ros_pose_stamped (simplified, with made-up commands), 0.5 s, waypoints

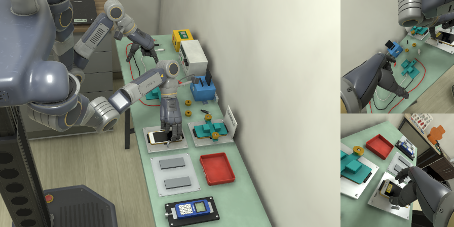R 465 -2 900, 0 -2 -100, -2 -100 2, 55, tips 15 12 124, 23 82 125, 6 82 125, -10 40 66, -22 39 60. L 394 272 1022, 0 0 -100, -97 26 0, 72, tips 15 12 123, 15 -105 124, 6 -43 75, -10 -40 66, -21 -39 59. Base. Camera 154 -872 1957, 22 66 -72, 97 -22 9
right_pose: {position: {x: 0.4652, y: -0.0024, z: 0.9001}, orientation: {x: 1.000, y: -0.012, z: 0.001, w: 0.010}}
right_gripper: {position: 0.0552}
right_thumb: {thumb_x: 0.0149, thumb_y: 0.0117, thumb_z: 0.1241}
right_index: {index_x: 0.0234, index_y: 0.0819, index_z: 0.1250}
right_middle: {middle_x: 0.0063, middle_y: 0.0819, middle_z: 0.1252}
right_ring: {ring_x: -0.0099, ring_y: 0.0404, ring_z: 0.0662}
right_little: {little_x: -0.0216, little_y: 0.0393, little_z: 0.0596}
left_pose: {position: {x: 0.3944, y: 0.2720, z: 1.0216}, orientation: {x: 0.609, y: -0.793, z: 0.000, w: 0.002}}
left_gripper: {position: 0.0717}
left_thumb: {thumb_x: 0.0151, thumb_y: 0.0123, thumb_z: 0.1230}
left_index: {index_x: 0.0151, index_y: -0.1054, index_z: 0.1237}
left_middle: {middle_x: 0.0061, middle_y: -0.0433, middle_z: 0.0745}
left_ring: {ring_x: -0.0099, ring_y: -0.0402, ring_z: 0.0663}
left_little: {little_x: -0.0213, little_y: -0.0391, little_z: 0.0594}
base: {forward: 0.0000, left: 0.0000, turn_left: 0.000}

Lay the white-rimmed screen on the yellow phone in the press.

right_pose: {position: {x: 0.4535, y: -0.0404, z: 0.9950}, orientation: {x: 0.989, y: 0.147, z: 0.002, w: 0.005}}
right_gripper: {position: 0.0551}
right_thumb: {thumb_x: 0.0149, thumb_y: 0.0118, thumb_z: 0.1241}
right_index: {index_x: 0.0234, index_y: 0.0820, index_z: 0.1248}
right_middle: {middle_x: 0.0063, middle_y: 0.0816, middle_z: 0.1252}
right_ring: {ring_x: -0.0099, ring_y: 0.0404, ring_z: 0.0663}
right_little: {little_x: -0.0212, little_y: 0.0393, little_z: 0.0590}
left_pose: {position: {x: 0.3941, y: 0.2720, z: 1.0217}, orientation: {x: 0.609, y: -0.793, z: 0.000, w: 0.001}}
left_gripper: {position: 0.0718}
left_thumb: {thumb_x: 0.0151, thumb_y: 0.0120, thumb_z: 0.1231}
left_index: {index_x: 0.0155, index_y: -0.1057, index_z: 0.1242}
left_middle: {middle_x: 0.0060, middle_y: -0.0432, middle_z: 0.0742}
left_ring: {ring_x: -0.0099, ring_y: -0.0404, ring_z: 0.0662}
left_little: {little_x: -0.0211, little_y: -0.0391, little_z: 0.0593}
